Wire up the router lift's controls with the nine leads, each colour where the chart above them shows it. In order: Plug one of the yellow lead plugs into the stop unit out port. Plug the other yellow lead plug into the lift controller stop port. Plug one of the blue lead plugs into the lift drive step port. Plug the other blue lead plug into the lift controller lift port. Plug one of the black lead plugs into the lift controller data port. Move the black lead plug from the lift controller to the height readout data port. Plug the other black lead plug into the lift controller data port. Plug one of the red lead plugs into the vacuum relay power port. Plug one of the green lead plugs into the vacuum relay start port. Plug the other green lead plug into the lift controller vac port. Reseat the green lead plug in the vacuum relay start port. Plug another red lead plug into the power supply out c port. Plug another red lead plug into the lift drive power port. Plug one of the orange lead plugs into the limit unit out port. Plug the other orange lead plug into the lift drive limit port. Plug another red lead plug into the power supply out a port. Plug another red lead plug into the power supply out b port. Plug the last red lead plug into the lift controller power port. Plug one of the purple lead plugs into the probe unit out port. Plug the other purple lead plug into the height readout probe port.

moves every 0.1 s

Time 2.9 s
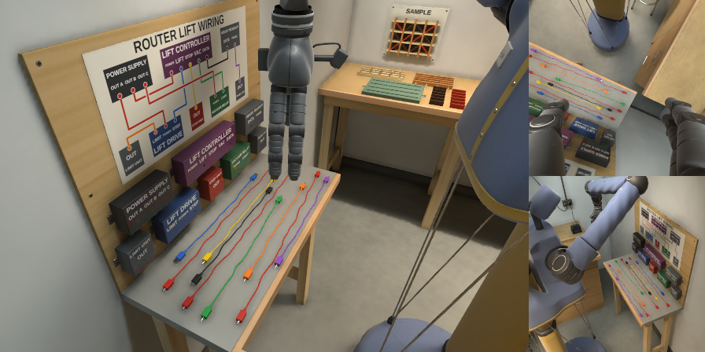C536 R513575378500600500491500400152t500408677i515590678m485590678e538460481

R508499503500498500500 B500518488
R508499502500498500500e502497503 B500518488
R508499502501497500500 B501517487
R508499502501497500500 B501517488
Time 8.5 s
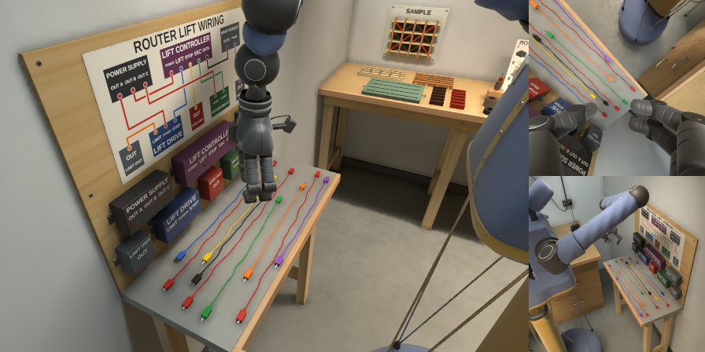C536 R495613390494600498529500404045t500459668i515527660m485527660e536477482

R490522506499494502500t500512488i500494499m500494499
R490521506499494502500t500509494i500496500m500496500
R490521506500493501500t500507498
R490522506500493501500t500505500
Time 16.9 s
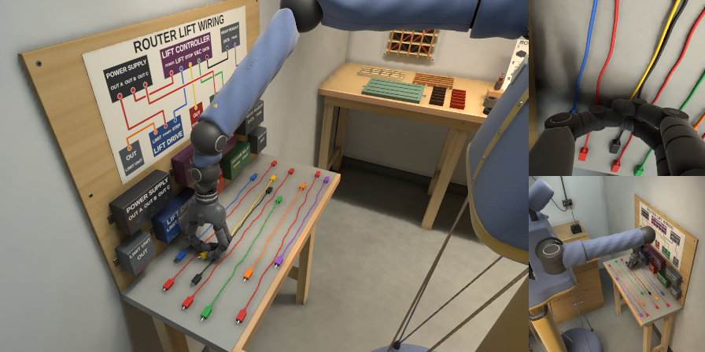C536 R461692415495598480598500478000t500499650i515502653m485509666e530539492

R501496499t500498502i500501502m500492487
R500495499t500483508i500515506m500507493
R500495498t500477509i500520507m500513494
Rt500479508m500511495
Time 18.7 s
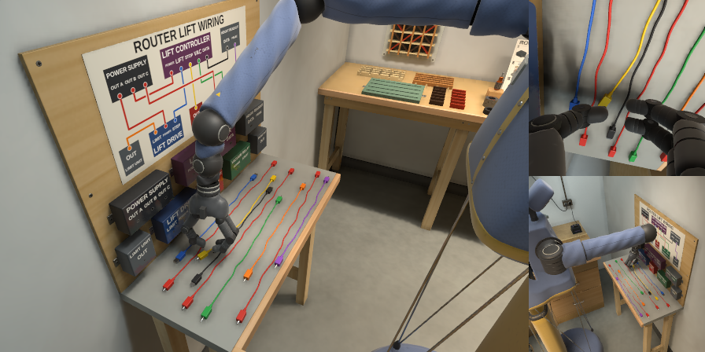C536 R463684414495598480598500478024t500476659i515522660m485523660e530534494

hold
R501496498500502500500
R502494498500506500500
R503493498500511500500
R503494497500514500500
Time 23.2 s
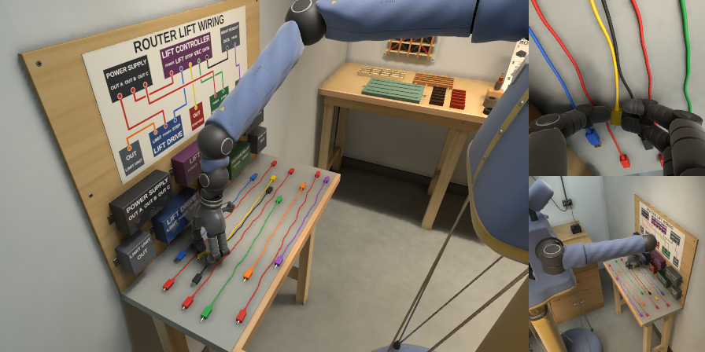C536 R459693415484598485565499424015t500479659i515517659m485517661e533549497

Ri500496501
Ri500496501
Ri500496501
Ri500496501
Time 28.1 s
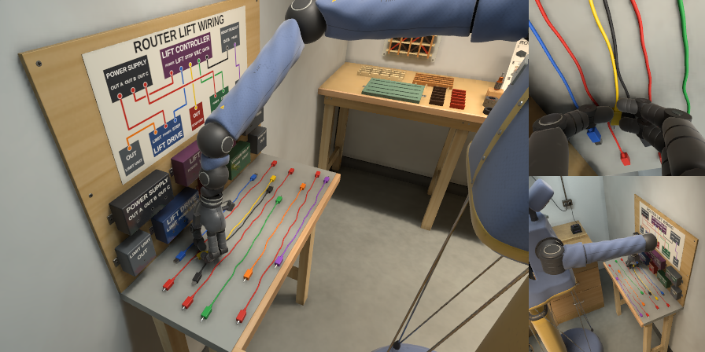C536 R459692415483598485565500424005t500484659i515509661m485514660e533548497

R503485502500505500500t500526481m500478487
R505481505500509500500t500523484i500479487m500481489
R507481509500514500500t500521487i500481489m500483491
R508485513500518500500t500521486i500481488
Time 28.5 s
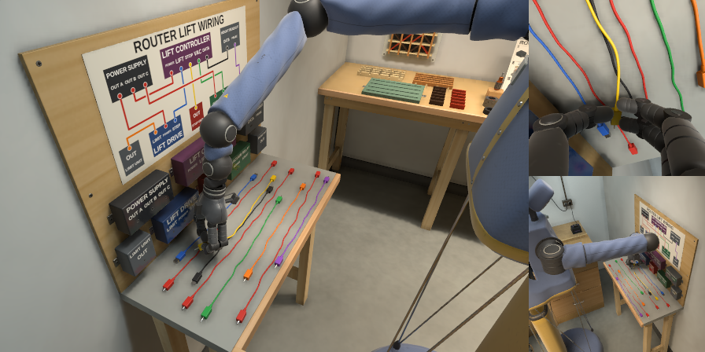C536 R461685419481598488553500415005t500484660i515509662m485514661e535545502

R509488516500520500500t500522485i500480487m500482490
R510488518500520501500t500524482i500478485m500479488e509497515
R510488521500519501500t500527480i500476483m500477486
R511488524500519500500t500528479i500475482m500476485
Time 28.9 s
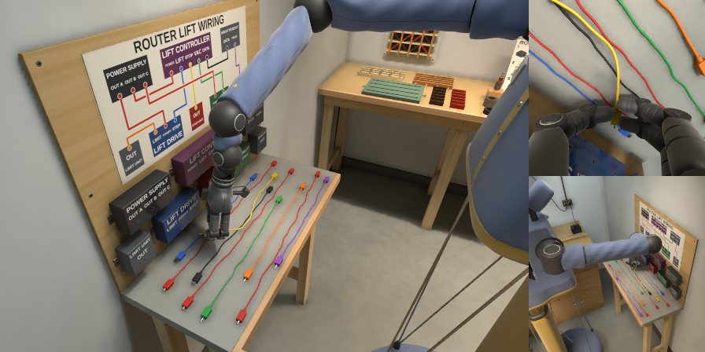C536 R465680428478597494526500403005t500484660i515509662m485514661e540543509

R513490528500520500500
R514490530501519500500
R515491531500519500500
R515491531500520500500e515497519
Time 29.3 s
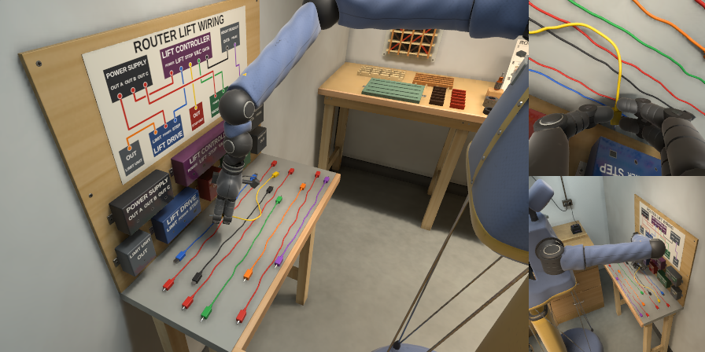C536 R471676441477597500497499400005t500484660i515509662m485514661e547543519

R515492529501520500500
R515491525501519500500
R515492523500519500500
R514492521500519500500
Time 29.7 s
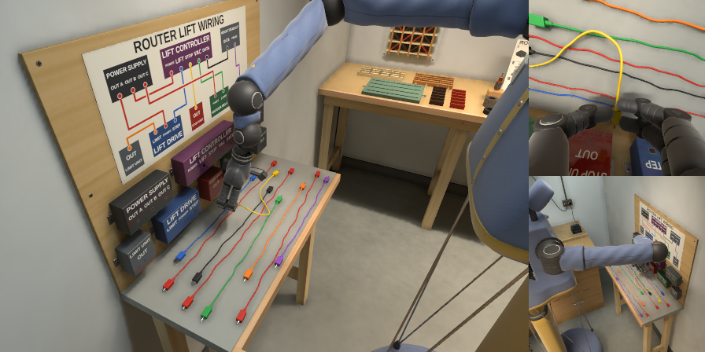C536 R477673453477597507469499405005t500484660i515509662m485514661e553542526

R508493518501516500500
R501495515501512500500
R495497510t500527480i500476483m500477486e500498500
R492499506501502500500t500524483i500478486m500480488
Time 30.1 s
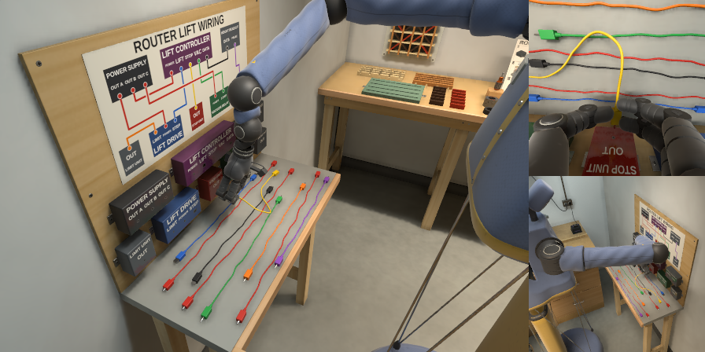C536 R477672459479597510456500410005t500484660i515509662m485514661e555541528

R494499502t500521486i500480488m500482490
hold
R501498499500500500500
hold
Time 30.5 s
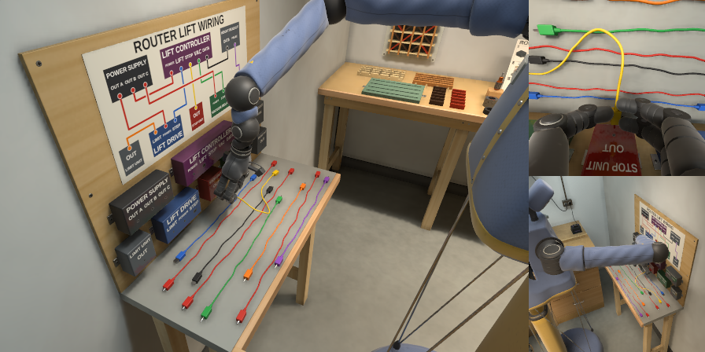C536 R476672460479597511455500411005t500484660i515509662m485514661e554541527

hold
hold
R497499500501500501500
R494499502501500502500
R493499503501500502500
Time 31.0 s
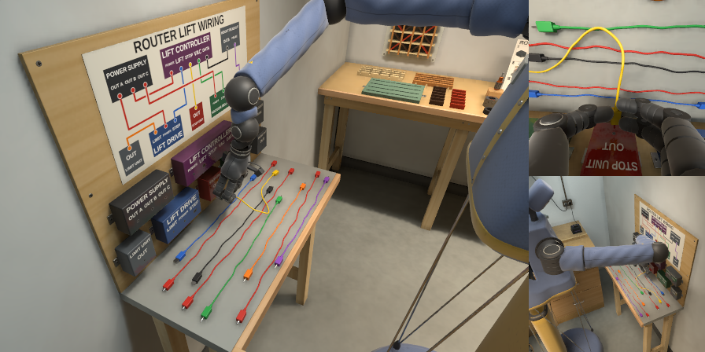C536 R474672460478597511455500411005t500484660i515509662m485514661e554541527

R492498504501500502500
R493498503
R494499502
R494499502
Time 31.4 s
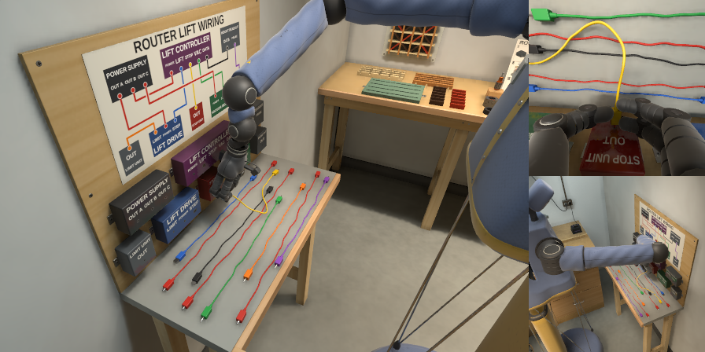C536 R471672462476596512455500410005t500484660i515509662m485514661e554541527

R493499503t500524483i500478485m500480488
R492499503t500526481i500476484m500478487
R492499504t500528478i500475482m500476485
R489499505
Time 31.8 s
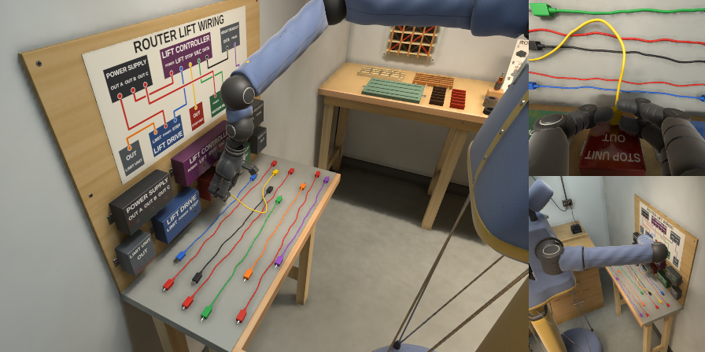C536 R470672463476596512456500410005t500484660i515509662m485514661e554542527

R489499506
R488499506
hold
R491500504
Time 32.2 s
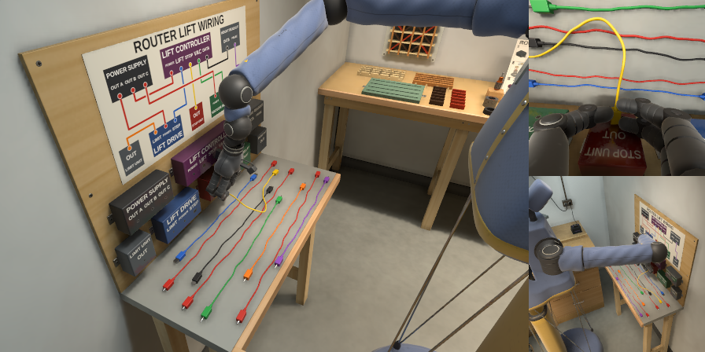C536 R469672463477597512456500410005t500483660i515509662m485514661e554542526

R494500503e499498499
R497500502
R498500501
R499500500
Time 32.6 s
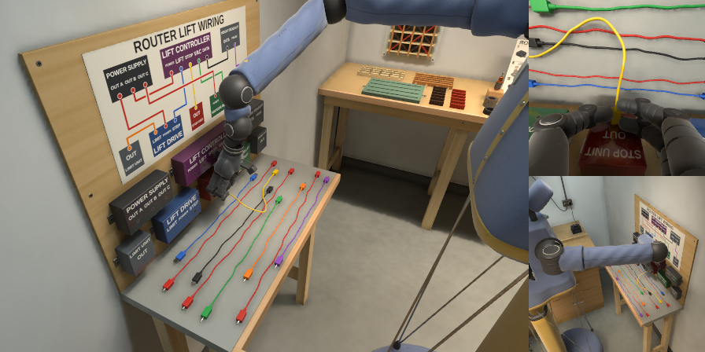C536 R469672463476596512456500410005t500483660i515509662m485514661e553541526

hold
hold
R497500501
R495500502
R492500504
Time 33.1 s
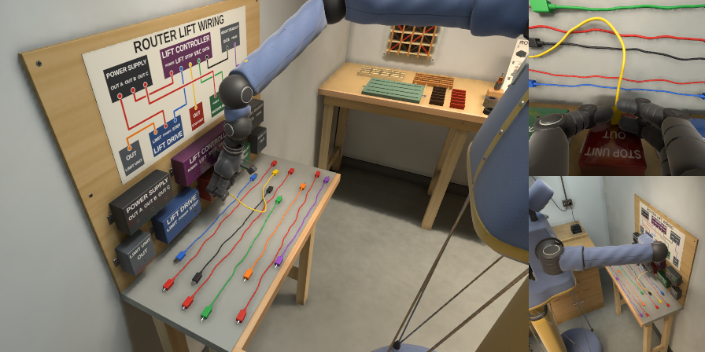C536 R469672463477596512456500410005t500483660i515509662m485514661e553541526

R490500505
R489500505
R489500506
R491500504
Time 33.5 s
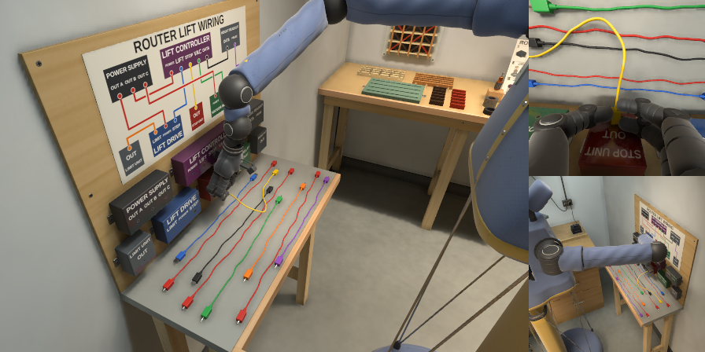C536 R469672463477597512456500410005t500483660i515509662m485514661e553541526

R494500503
R497500501
R499500500
hold
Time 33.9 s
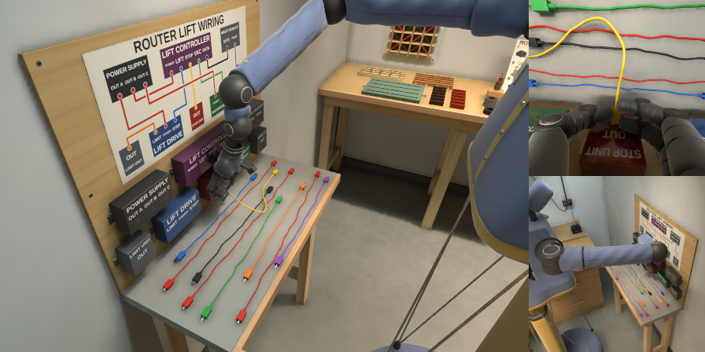C536 R469672463476596512456500410005t500483660i515509662m485514661e553541527

R499500500
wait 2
Rt500526481i500478485m500479487
Rt500514489i500492491m500490492
Rt500499497i500508497m500504498
Rt500492499i500514498m500508499
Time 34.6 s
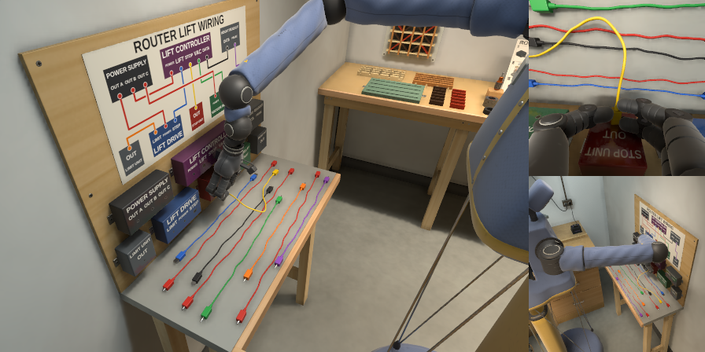C536 R469672463476596512456500410006t500484659i515511660m485515660e554541527

Rt500491500i500514500m500509500
Rt500492501
Rt500497500i500503500m500503500
Rt500501500
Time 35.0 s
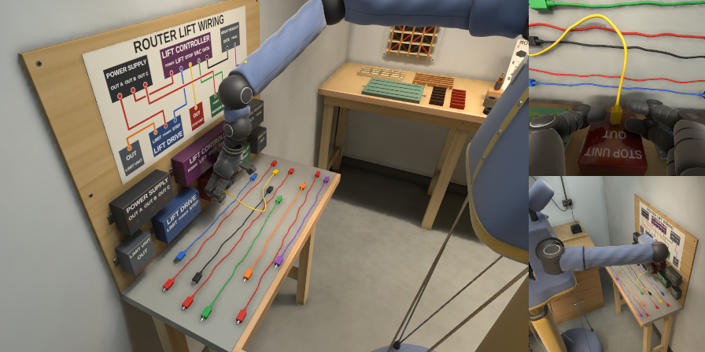C536 R468672463476596512455500411026t500475659i515524660m485523660e554541527

Rt500501500i500499500m500499500
R500499499
hold
hold
R501497499
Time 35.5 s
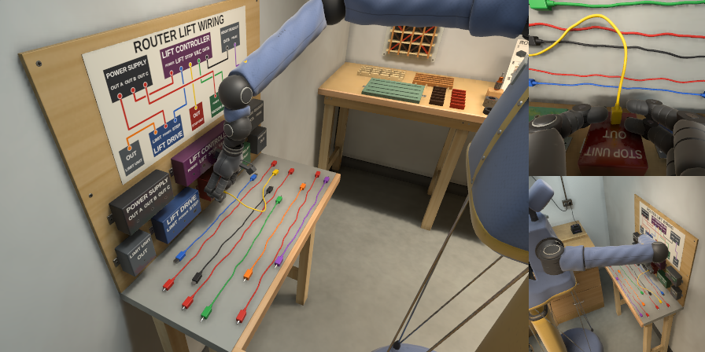C536 R468672464476596512455500411024t500476659i515523660m485522660e554541527

R502493498
R506488499500501500500
R512483501500503500500
R522481507499507500500e512488513
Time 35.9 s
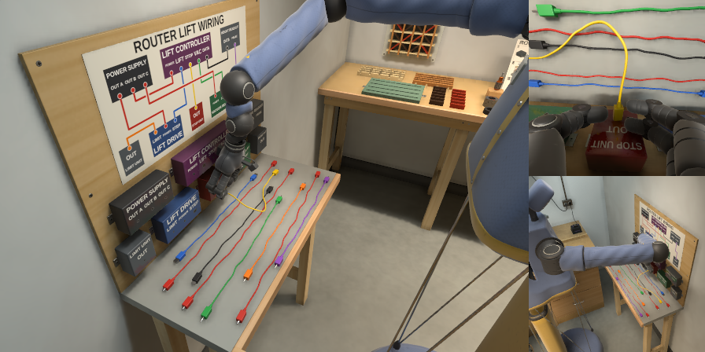C536 R471668464476596512454500411024t500476659i515523660m485522660e555539529

R534481514499513500500
R543485521499517500500
R546489525498518500500
R546495527498518500500e532500526
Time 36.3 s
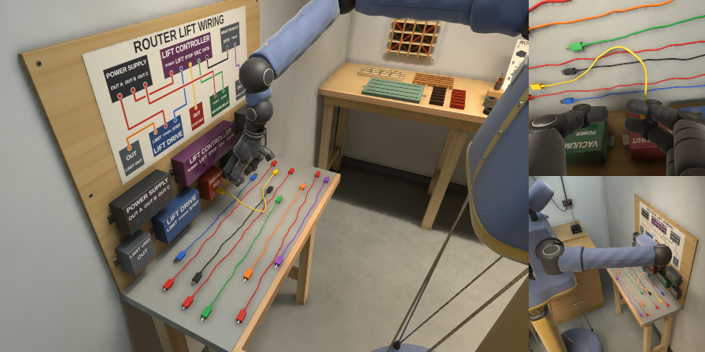C536 R487662472478596515436497423024t500476659i515523660m485522660e566535539

R544501529498519500500e533502526
R540509531499519500500e532507524
R534518532499519500500e530512521
R525522531499519501500
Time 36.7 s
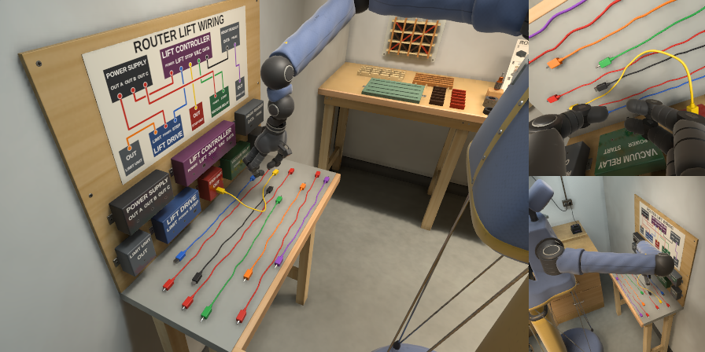C536 R504666486482597518417495444024t500476659i515523660m485522660e579537548

R518524529499519501500
R513524527499520501500
R508520525499520501500
R505517522499519501500
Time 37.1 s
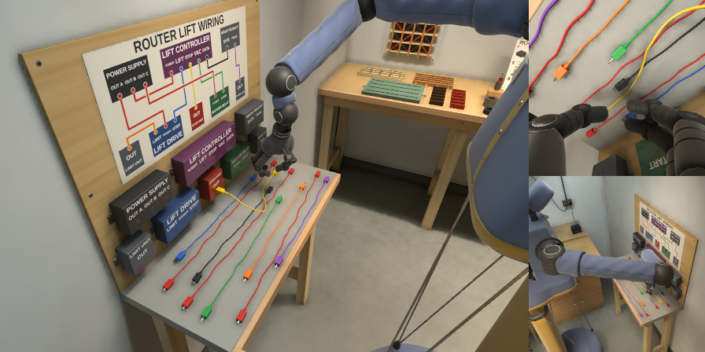C536 R510676498486597521405493470024t500476659i515523660m485522660e586544552

R503513520499519502500e508510503
R504511518500519502500e506507503
R503507517500519502500
R503505516500519502500
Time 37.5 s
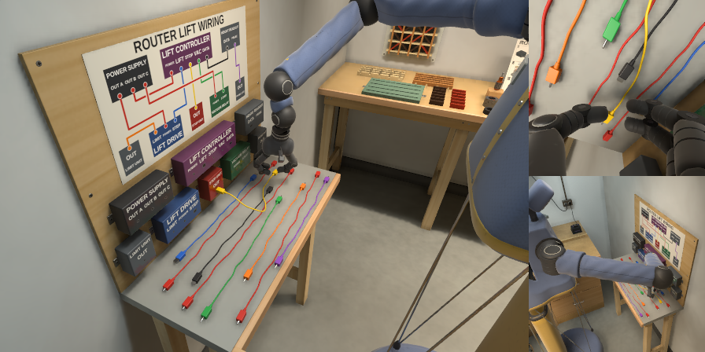C536 R511681507490597523400490498024t500476659i515523660m485522660e589548553

R503503516499519502500
R504503514500519502500
R503501514500519502500
R502500512500518502500e503503501
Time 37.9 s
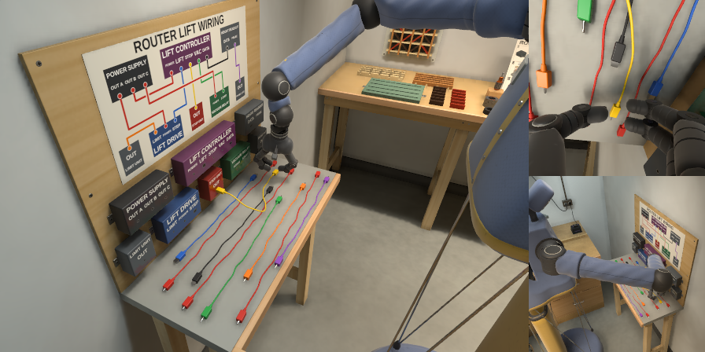C536 R512683513494597524404488526024t500476659i515523660m485522660e591550554

R503502511500516502500e503503501
R503505508500512501500e502506500
R502507504500507501500e500506499
R501504501e500504499
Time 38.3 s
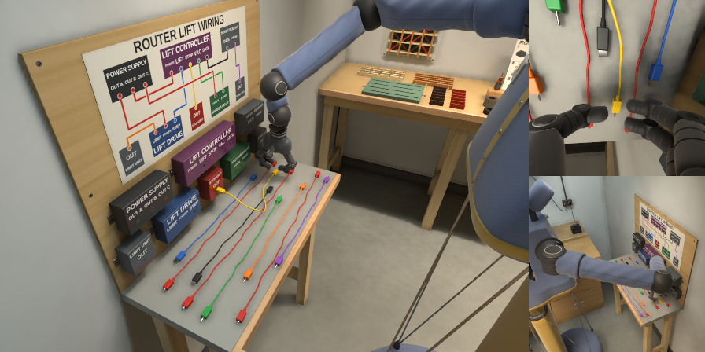C536 R513686518497597525411486543024t500476659i515523660m485522660e592551554

R501501499
hold
hold
hold
hold
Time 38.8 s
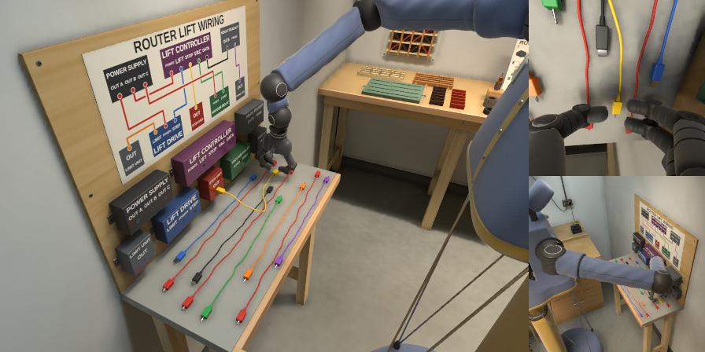C536 R513686518497597525411486543024t500476659i515523660m485522660e592552554

R501502499499503496500
R502507498497505493500
R502510497496506491500
R501511499496506492500e481501489
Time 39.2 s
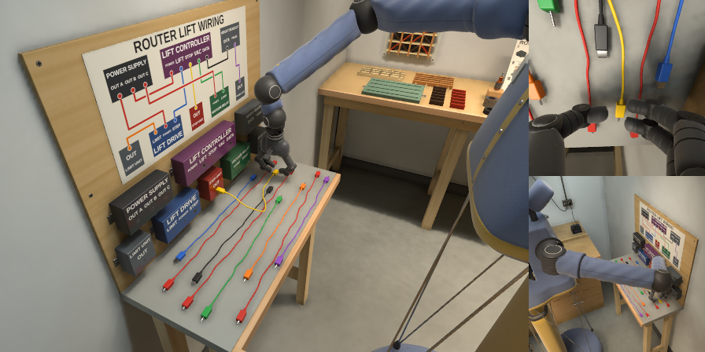C536 R514689517506598521413495548024t500476659i515523660m485522660e588554552

R498509500498504495500e482496490
R496506502e487496493
R497505501
R499504500
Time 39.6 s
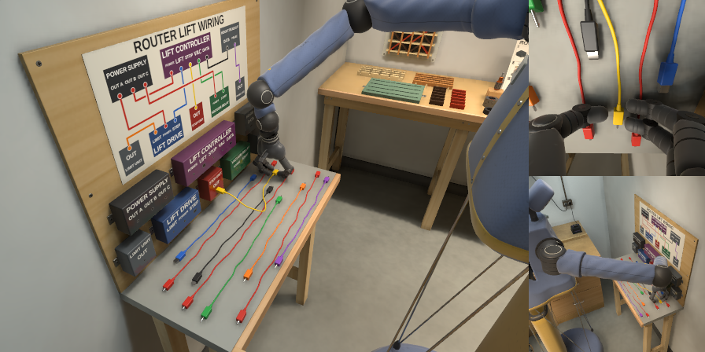C536 R513693518511598519414500551024t500476659i515523660m485522660e582552549

R500502500
hold
Ri500501502
hold
Ri500502503
hold
Rt500504500i500498502m500496500
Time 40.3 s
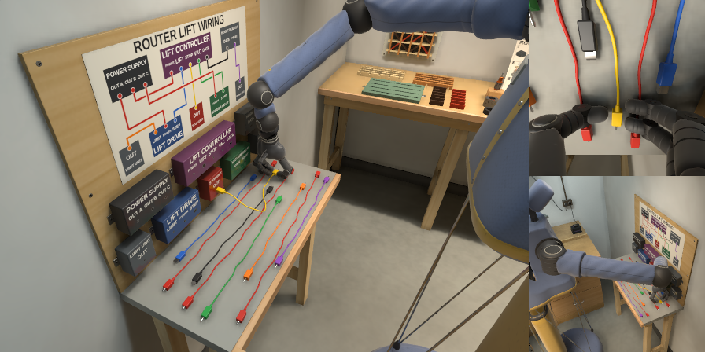C536 R512693518511598519414500551023t500476659i515521659m485522660e582553549

Rt500505500i500497502m500495500
R501500498t500505500i500496501m500495500
Rt500504500i500496501m500495500
Rt500503500i500496501m500495500
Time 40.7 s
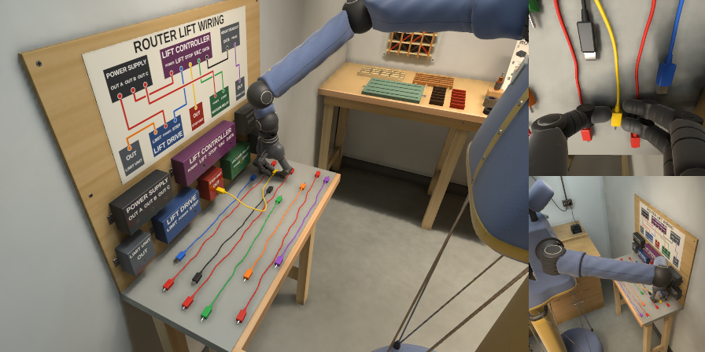C536 R512693518511598519414500552013t500482659i515517659m485517660e582553549

Rt500498500i500496501m500499500
Ri500496501
Ri500496501
Ri500496501
